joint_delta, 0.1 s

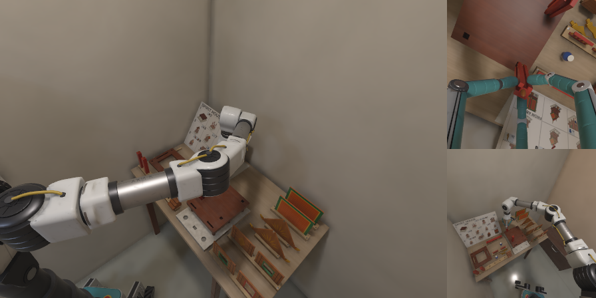R joints 92 70 -107 58 -80 77 121, 532 -606 224, 1 1 -100, 71 71 2, 17, tips 0 -12 198, 13 8 200, -14 9 199. Torso joints 507. Base. Camera -194 -585 1037, 72 -1 -69, 5 -100 7

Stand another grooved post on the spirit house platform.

R493499500487501493507485t500503499i484495495m515497495 B500500500
